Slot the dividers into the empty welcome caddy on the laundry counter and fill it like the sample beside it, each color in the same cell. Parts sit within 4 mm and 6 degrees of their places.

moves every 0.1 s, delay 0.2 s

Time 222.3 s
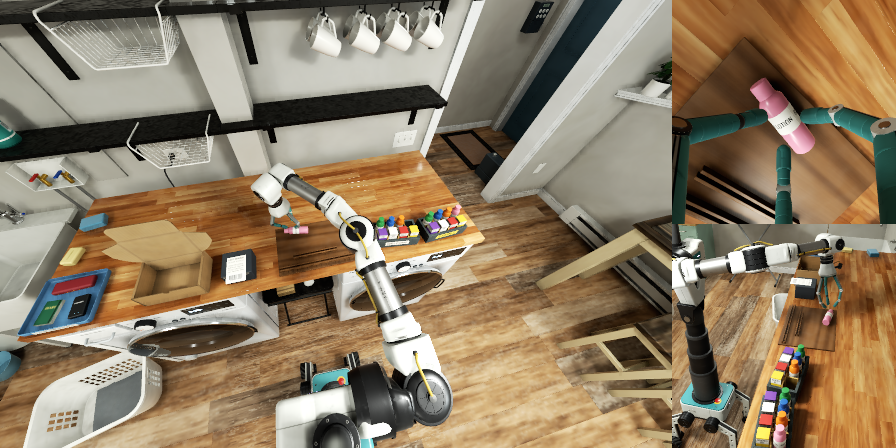C554 R443702401512597520592481535038t500475700i522513699m478512699e509632336

R479499500504524502500
R483501499504520502500
R487502499504517502500
R492502498503512501500
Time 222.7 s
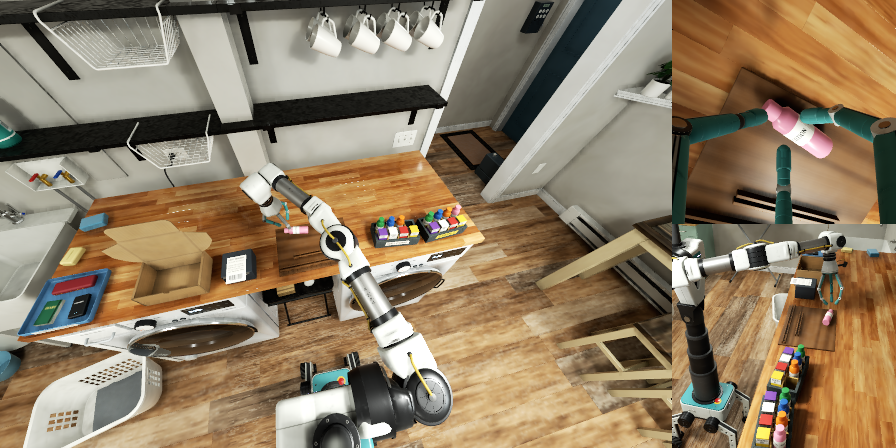C554 R437702402515597520598482511038t500475700i522513699m478512699e497636330

R495502499502509501500
R498502498
hold
hold
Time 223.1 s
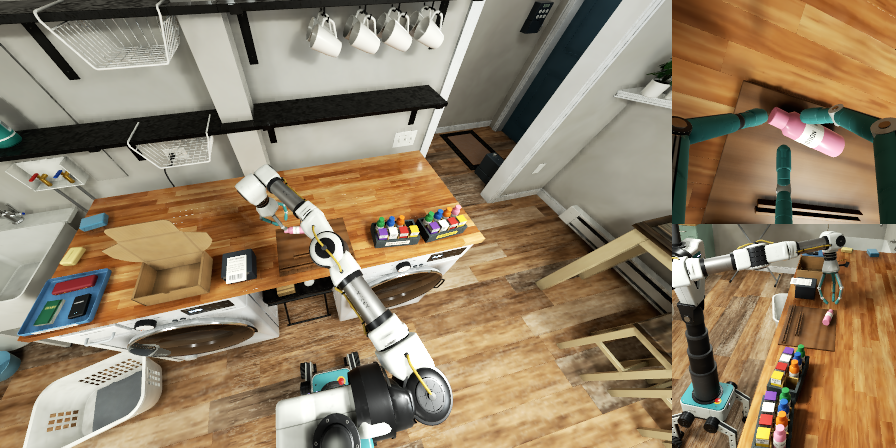C554 R436703402516596521599483501038t500475700i522513699m478512699e492638328

hold
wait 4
R500499497
hold
hold
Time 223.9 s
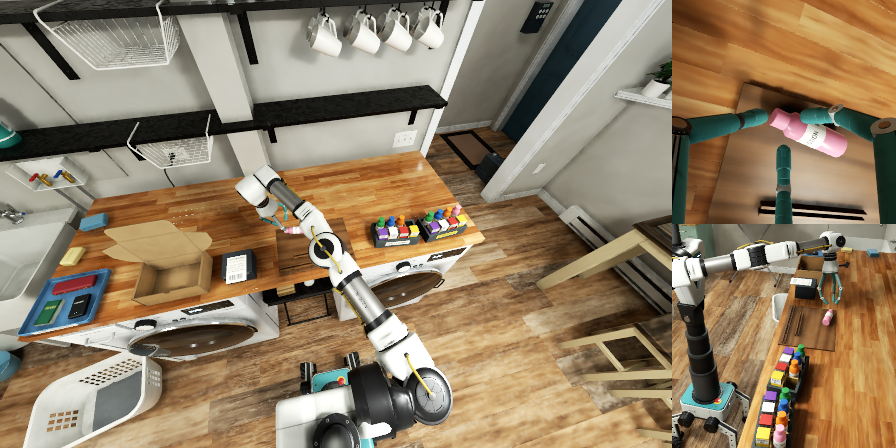C554 R436703402516596521599483501038t500475700i522513699m478512699e492638328

R501505497
R502512497
R502519497
R502523498
R501524498
R500524498
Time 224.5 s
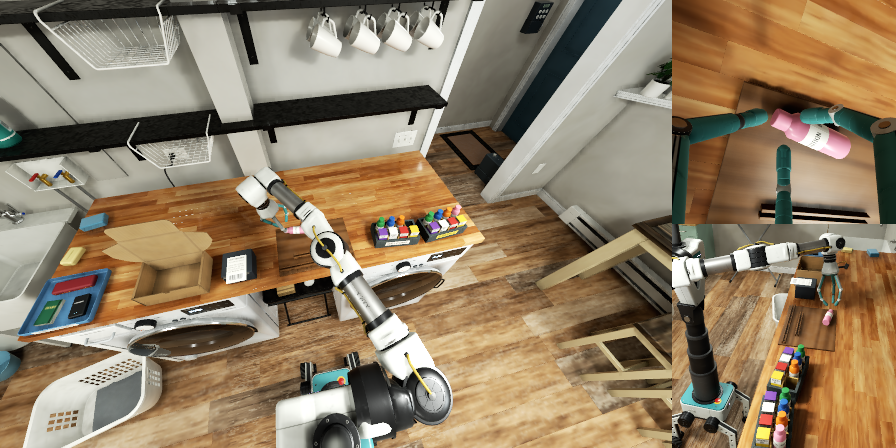C554 R436707401516596521599483501038t500475700i522513699m478512699e494640329

R500521498
R500517498
R500511498
hold
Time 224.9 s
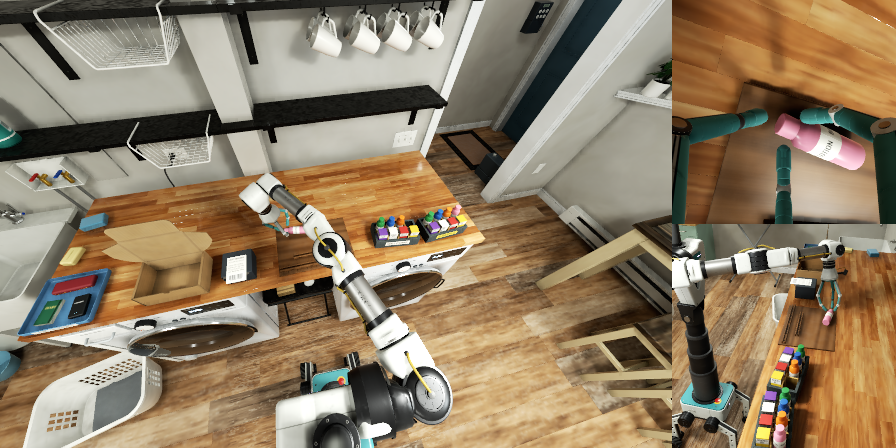C554 R436714401516596521599483501038t500475700i522513699m478512699e494643330

hold
hold
hold
Rt500503500i498499500m502499500
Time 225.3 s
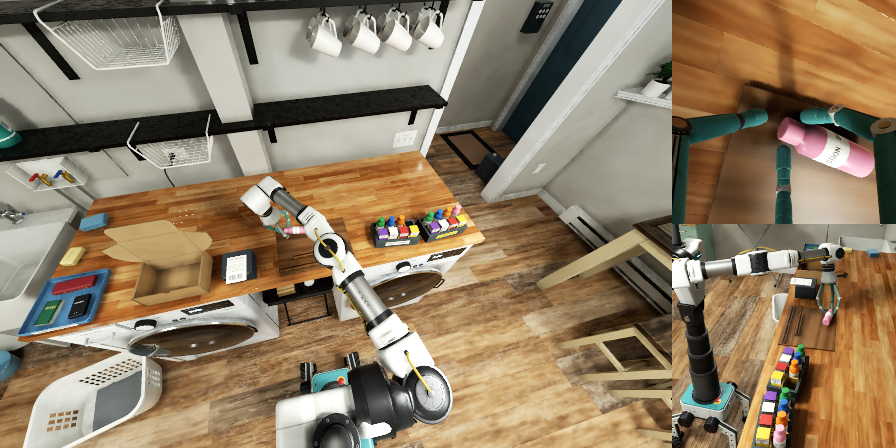C554 R436716402516596521599483501038t500475700i522513699m478512699e495644330

Rt500505500i493496500m504498500
Rt500505500i492495500m504498500
Rt500505500i496498500m504498500
Rt500505500i500500501m504498500
Rt500503499i495498499m505498499
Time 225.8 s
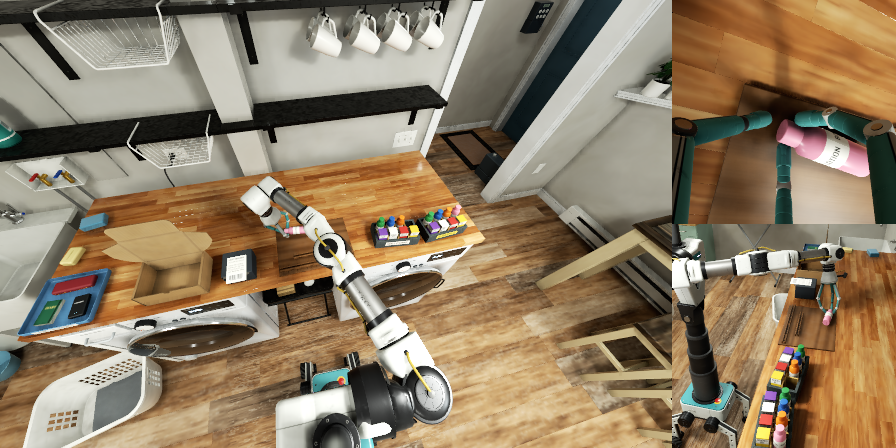C554 R436716401516596521599483501026t500481700i516509700m482510700e495644330

Rt500508497i486492495m513493495
Rt500514494i476487490m521488491
Rt500517493i473486487m526486488
Ri473489488m527488489
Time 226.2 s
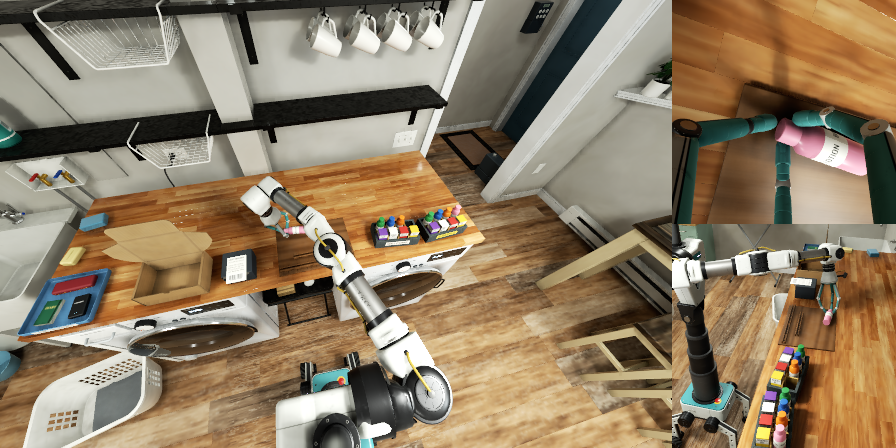C554 R436716401516596521599483501017t500489697i515505699m483506698e495644330

R500498498
R500493498t500511496
R501486498500500501500m527489489
R501476498500500504500
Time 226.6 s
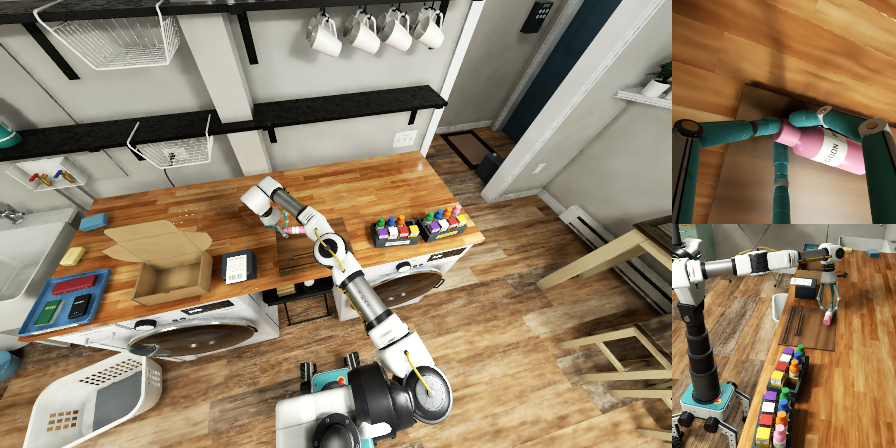C554 R436716401516596521599483501015t500490696i514504698m484506698e495644330

R502468498500500508500
R504460499500500514500
R505454499500500519500
R506450498500500524500e567469521
